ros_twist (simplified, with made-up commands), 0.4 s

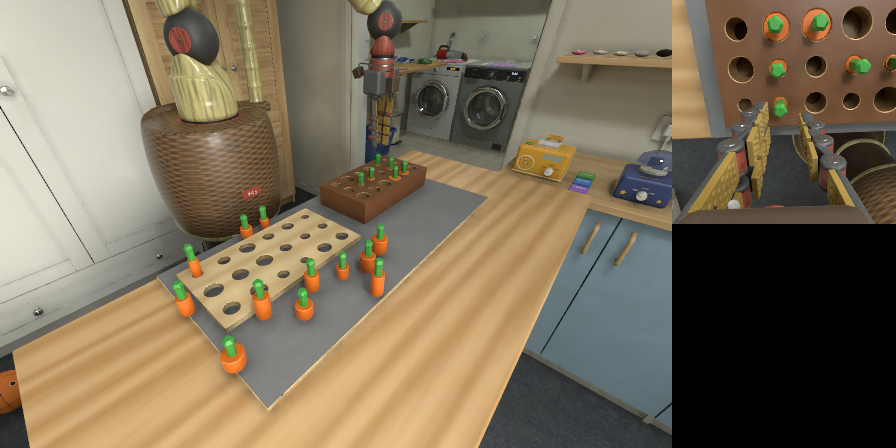R 398 322 147, 1 0 -100, 5 -100 0, 29. Camera 933 -354 419, -61 57 -55, 69 72 -2

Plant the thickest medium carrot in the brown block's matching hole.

twist: {linear: {x: 0.118, y: -0.132, z: 0.022}, angular: {x: 0.00, y: 0.00, z: 0.00}}
gripper: {position: 0.029}
